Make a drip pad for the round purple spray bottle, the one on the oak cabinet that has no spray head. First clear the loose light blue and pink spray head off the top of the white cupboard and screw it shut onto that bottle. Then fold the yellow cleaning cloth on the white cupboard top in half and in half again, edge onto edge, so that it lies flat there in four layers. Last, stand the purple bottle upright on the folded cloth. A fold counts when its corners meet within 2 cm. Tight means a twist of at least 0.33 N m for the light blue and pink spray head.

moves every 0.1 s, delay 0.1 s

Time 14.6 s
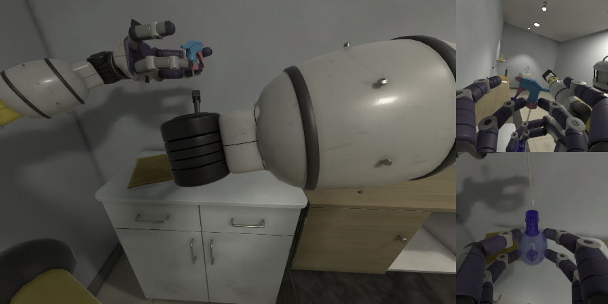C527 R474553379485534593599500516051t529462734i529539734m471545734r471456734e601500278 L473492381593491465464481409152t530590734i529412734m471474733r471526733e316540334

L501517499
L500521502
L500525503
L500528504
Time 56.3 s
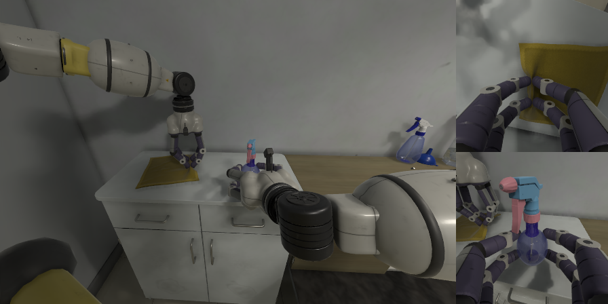C527 R519588377486535593599500515050t529462733i529538733m471544734r471456734e644538275 L455597420499600501402500481000t530512735i529486735m471488734r471514734e367489344

Ri501485496m501483496r501518495 L525500482499510499500
Ri501485496m501483496r501518495 L523500482499510499500e503505506
Ri501485496m501483496r501518495 L519500486499508499500e496514510
Ri501485496m501483496r501518495 L513501491499506499500e497512508
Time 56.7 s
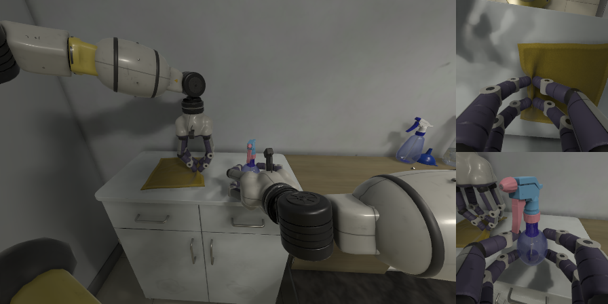C527 R519588377486535593599500515050t529462733i529538733m471544734r471456734e644538275 L465597412499600501400499497000t530512735i529486735m471488734r471514734e371488346

Ri501485496m501483496r501518495 L508500495e499506504
Ri501485496m501483496r501518495 L503500498
Ri501485496m501483496r501518495
Rt500510497i501485496m501483496r501518495
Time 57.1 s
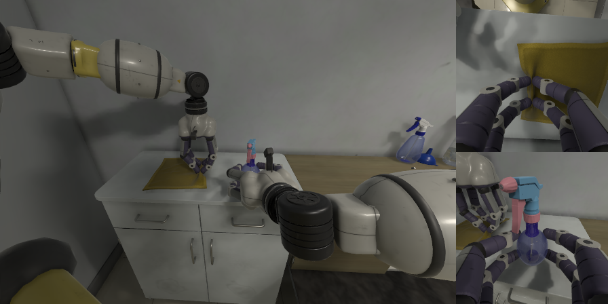C527 R519587377486535593599500515050t529462733i529538733m471544734r471456734e644538274 L468597410500600500400500500000t530512735i529486735m471488734r471514734e371491347

Ri501485496m501483496r501518495
Ri501485496m501483496r501518495
Ri501485496m501483496r501518495
Ri501485496m501483496r501518495 Lt499480491i500529487m500524489r500474488
Ri501485496m501483496r501518495 Lt499489494i500518491m500514493r500484492
Ri501485496m501483496r501518495 Lt500505498i500499497m500496499r500502498
Ri501485496m501483496r501518495 Lt500514499i500487499m500485501r500513500
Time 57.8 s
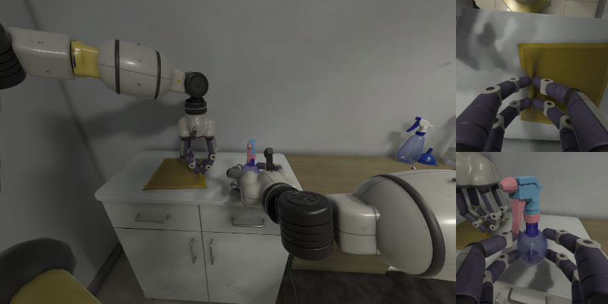C527 R519588377486535593599500515050t530462733i529538733m471544734r471456734e644538274 L468597410500600500400500500001t530512735i529486735m471488734r471514734e370491348

Ri501485496m501483496r501518495 Lt500515501i500485501m500484502r500515501
Ri501485496m501483496r501518495 Lt500511501i500487502m500487502
Ri501485496m501483496r501518495 Lt500503501i500495501m500496501r500504501
Ri501485496m501483496r501518495 Li500499500m500499500
